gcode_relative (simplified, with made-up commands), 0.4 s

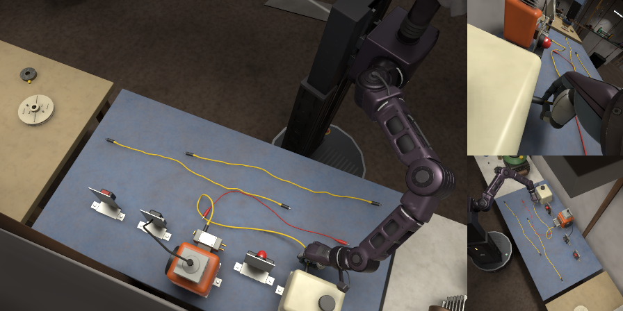R 246 -605 52, 2 -27 -96, -99 -13 2, 0, tips 9 32 90, 16 45 93, 5 37 53, -8 36 47, -18 35 43. Base. Camera 180 -891 1197, -27 32 -91, 74 68 2

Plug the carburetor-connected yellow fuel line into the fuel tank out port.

G91 G1 X3.5 Y-3.2 Z0.2
M100 (thumb) 1.0 0.2 -0.1
